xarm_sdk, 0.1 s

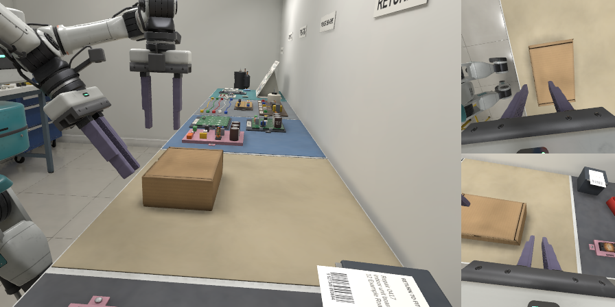R 476 -53 110, 60 5 -80, 9 -100 0, 20. L 478 124 161, 0 0 -100, 100 10 0, 55. Base. Camera 762 -622 332, -15 94 -29, 98 17 4
right.set_servo_cartesian([475.6, -52.8, 110.2, 179.7, -37.2, 5.6])
right.set_gripper_position(133)
left.set_servo_cartesian([478.0, 123.9, 160.9, 179.8, -0.2, 95.7])
left.set_gripper_position(364)
base.move(0.0, 0.0, 0.0)

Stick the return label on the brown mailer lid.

right.set_servo_cartesian([480.8, -56.6, 112.2, 181.0, -37.5, 3.8])
left.set_servo_cartesian([479.1, 127.3, 160.9, 179.8, -0.2, 98.2])
base.move(-0.1, 0.0, 0.0)
